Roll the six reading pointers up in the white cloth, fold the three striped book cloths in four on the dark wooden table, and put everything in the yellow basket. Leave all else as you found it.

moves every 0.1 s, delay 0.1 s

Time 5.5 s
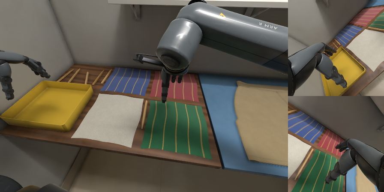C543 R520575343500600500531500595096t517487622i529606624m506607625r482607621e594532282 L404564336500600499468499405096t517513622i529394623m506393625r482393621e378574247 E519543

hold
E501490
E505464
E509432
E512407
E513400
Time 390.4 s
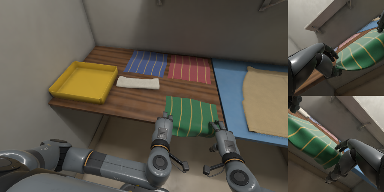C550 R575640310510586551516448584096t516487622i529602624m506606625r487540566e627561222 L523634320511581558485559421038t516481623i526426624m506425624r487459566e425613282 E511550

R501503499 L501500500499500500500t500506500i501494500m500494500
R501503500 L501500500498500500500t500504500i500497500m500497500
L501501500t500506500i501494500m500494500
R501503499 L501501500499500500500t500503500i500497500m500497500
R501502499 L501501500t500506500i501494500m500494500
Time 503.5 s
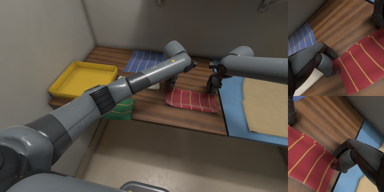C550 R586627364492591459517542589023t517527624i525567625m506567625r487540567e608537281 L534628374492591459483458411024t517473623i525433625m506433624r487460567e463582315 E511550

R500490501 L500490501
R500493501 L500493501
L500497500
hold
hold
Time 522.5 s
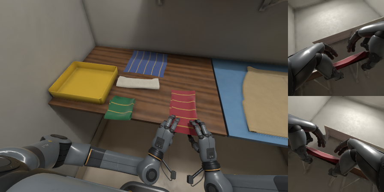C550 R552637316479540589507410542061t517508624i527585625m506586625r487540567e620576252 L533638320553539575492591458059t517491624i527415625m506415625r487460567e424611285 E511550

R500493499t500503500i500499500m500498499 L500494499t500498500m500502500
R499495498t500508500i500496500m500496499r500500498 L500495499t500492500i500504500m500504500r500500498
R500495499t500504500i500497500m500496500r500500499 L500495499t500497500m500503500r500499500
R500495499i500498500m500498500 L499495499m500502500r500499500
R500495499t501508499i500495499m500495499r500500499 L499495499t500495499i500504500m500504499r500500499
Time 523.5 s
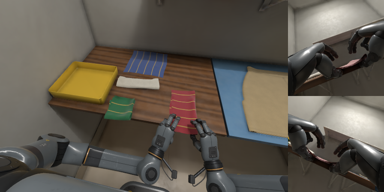C550 R552632315479540589507410542042t517518624i526576624m506577624r487540566e621573251 L533633320553539575492590458044t517483623i526423625m506422624r487460566e422610285 E511550

R500497499t500504500m500495500 L500497499t500496500i500505500m500505500
R500498499t500502500i500496500m500495500r500500501 L499498499t500498500i500501500m500502500
R499499499t500503500i500496500m500495500 L499499499t500492499i500504499m500504499r500500498
R499500499t500503500i500496500m500495500 L500500498t500497500i500505500m500504500r500500499
R500500499t500503500i500496500m500495500 Lt500496500m500505500
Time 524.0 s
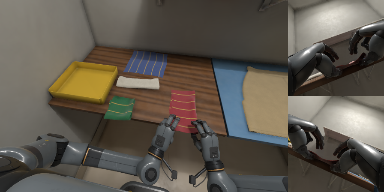C550 R552630314479540589507410542029t517524623i526570624m506570624r487540567e622572251 L533631319553539575492590458029t517475623i526430624m506430624r487460566e422610285 E511550

R500500498t500503500i500496500m500495500 L500500499t500498500i500503500m500504500r500500501
Rt500504500i500496500m500495500 L499500499t500497500i500504500m500505500
R500501499i500496500m500495500 L499500498t500497500i500505500m500505500
R500501499t500504500i500496500m500496500 L500501498t500497500m500505500
R499501499t500504500i500496500m500495500 Lt500497500i500505500m500505500
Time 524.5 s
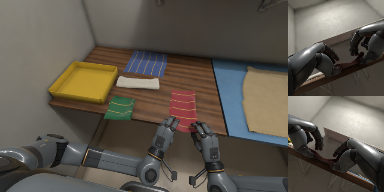C550 R552631314479540589507410542019t517528623i525564624m506563624r487540567e622572250 L533631318553539575492590458019t517472623i525436625m506436625r487460567e422610285 E511550

R499501499t500504500i500496500m500496500 L500501499t500496500i500505500m500505500
R500501499t500504500i500495500m500495500 L499502499i500505500m500505500
R500502499t500504500i500495500m500495500 L499502499t500496500i499505500m500505500
R500502499t500504500i500495500m500495500 L500502499t500496500i499505500m500505500
R500501499t500504500i500495500m500495500 Lt500496500i499506500m500505500
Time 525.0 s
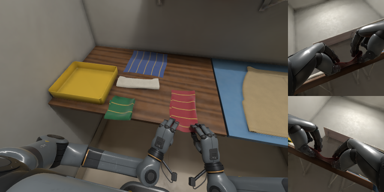C550 R552631313479540589507410542006t517534623i524558625m506556625r487540567e622573250 L533632318553539575492590458007t517467623i524443625m506444625r487460567e422610284 E511550

Rt500504500i500495500m500495500 Lt500496500i499506500m500505500
Rt500504500i499495500m500495500 Lt500496500i499506499m500505500
Rt500506500i499494499m500495500 Lt500495500m500505500
Rt500504499i500495499m500498499 Lt500496499i500503499m500503499
Rt501513496i499492497m500493496r500500498 Lt501488497i499507498m500506497r500500499
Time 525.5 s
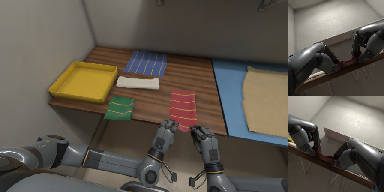C550 R552632313479540589507410542000t517535625i524553626m506551626r487540567e622573250 L533633317553539575492590458000t517465625i524449625m506449626r487460567e422610284 E511550

Rt502521493i499488496m500489494r500500497 Lt502480493i499511495m500510494r500500497
Rt502526491i499486495m500487494r500500497 Lt502476491i499513494m500512493
Rr500500497 Lr500500497
Rr500500497 Lr500500497
Rt502527490i499486495m500488493r500500497 Lr500500497
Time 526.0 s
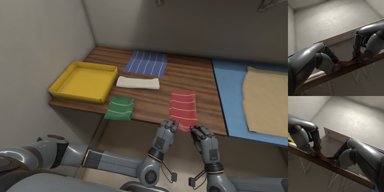C550 R552632313479540589507410542000t517535625i524551625m506550626r487540563e622573250 L533633318553539575492590458000t517464624i524449625m506450625r487460563e422610284 E511550

Rr500500497 Lr500500497
Rr500500497 Lr500500497
hold
Rr500501498 Lr500499498
Rr500501498 Lr500499498
hold
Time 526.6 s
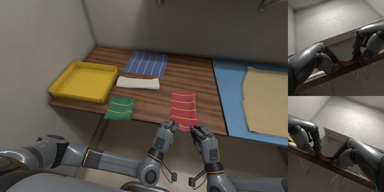C550 R552632313479540589507410542000t517535625i524552625m506550626r487541558e622573250 L533633318553539575492590458000t517464624i524449625m506450625r487459558e422610284 E511550

Rr500501499 Lr500499499
R500499501 L500499500
R500498501498500501500r500501499 L500498501498500501500r500499499
R500496502496500501500r500501499 L500496503496500501500r500499499
R500495503495500501500 L500495503495500501500
R501493505494500501500 L501493504494500501500
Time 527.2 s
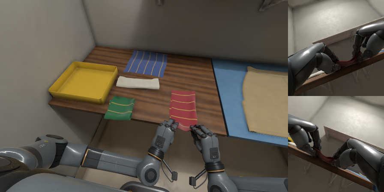C550 R552631314479543588508411546000t517535625i524552625m506550626r486543556e622571250 L533632318552543574491589455000t517464624i524448625m506450625r486458556e421610284 E511550

R502492507492500502500 L501492506492500501500
R501491508490500502500 L501491508490500502500
R501490509489500502500 L501489509489500503500e495495505
R502487511488500503500 L501487510488500502500
R503486512486500503500e505471494 L502487511486501502500
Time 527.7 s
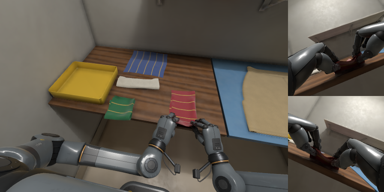C550 R553626318477559577512423562000t517535625i524552625m506550626r486543556e626560247 L534627323550559564488577438000t517463624i524448625m506450625r486457556e419608286 E511550

R503486513485500503500 L502486513485500503500
R502486513486500503500 L502485513486500503500
R503486514486500503500 L502485513486500503500
R503485515486500503500 L502486513486501503500
R503485515486500503500 L503485514486501503500
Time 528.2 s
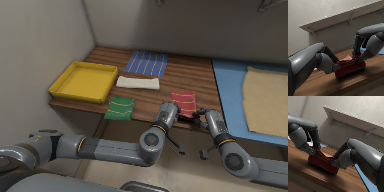C550 R554619325473576559515443581000t517535625i524552625m506549626r486543556e627546242 L535620330546576545484557419000t517463624i524448625m506450625r486457556e419606289 E511550

R503484516486500503500 L502485515486500503500
R503485516486500503500 L503485515486500503500e509491517
R503486516486501503500 L503487516486500503500e509490518
R503487517486501502500 L503488516486500503500e510491517
R503490516485500502500 L502491515485500503500e510491516
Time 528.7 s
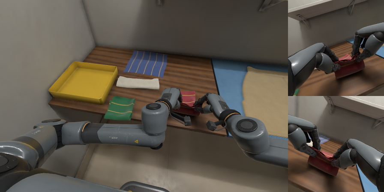C550 R555613332469587539518465592000t517535625i524552625m506549626r486543556e627539240 L536614337543587525483535408000t517463624i524448625m506450625r486457556e423603296 E511550

R503492516485500503500 L503492515485501503500
R503493516485500503500 L503493515485501503500
R503495516485501503500 L503496516485500503500
R503498517485501503500e491480522 L503498516485500503500
R503502518486500503500e488479526 L503502517486500503500
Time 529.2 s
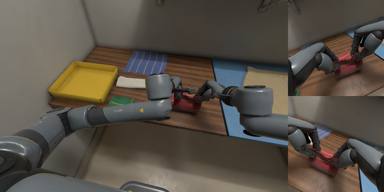C550 R557609340464592513518493598000t517535625i524552625m506549625r486543556e624531246 L537610345538593499481506402000t517463624i524448625m506450625r486457556e429598303 E511550

R504505520486500503500e486480528 L503505519486500503500
R504508521486501502500e484484531 L503509520486500503500
R504510521486501502500e483487531 L503511521487500503500
R504513520487500502500e481492532 L504513521488500502500
R504515520488500502500 L504515520489500502500
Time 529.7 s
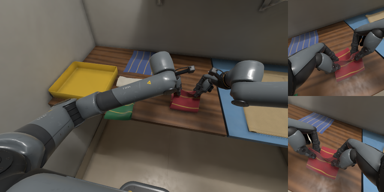C550 R559614350460591489518520596000t517535625i524552625m506549625r486543556e617522262 L539615354533591475482479404000t517463624i524448625m506450625r486457556e436593309 E511550

R504516520490501502500 L503516519490500502500
R503516519491501502500 L503517519491500502500i499515494
R503517516492500501500 L503516517493500501500
R503515515494500501500 L503515515495500501500
R503512513496500500500 L503513512496500501500
